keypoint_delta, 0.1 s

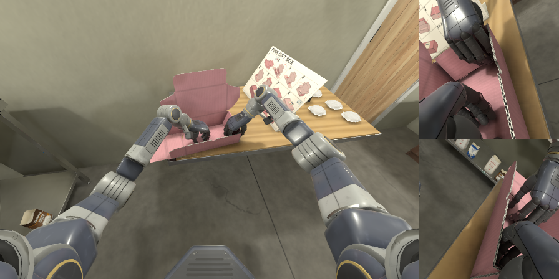R 125 565 503, 6 100 1, -98 6 -20, 33, tips 5 22 123, 22 69 125, 4 71 126, -12 71 122, -27 72 109. L -41 575 491, 0 100 1, -86 0 -50, 25, tips 15 -27 124, 21 -67 125, 4 -67 125, -12 -68 122, -28 -70 109. Base. Head 0 49. Camera 1365, 0 75 66, 100 0 0

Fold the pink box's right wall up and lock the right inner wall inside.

R499503495510498490493500506t507497500i501510500m500504500r500504500l500504500 L498513498495500497505500502t500506501i500500501m500500500r500500500l500500500 B500500500
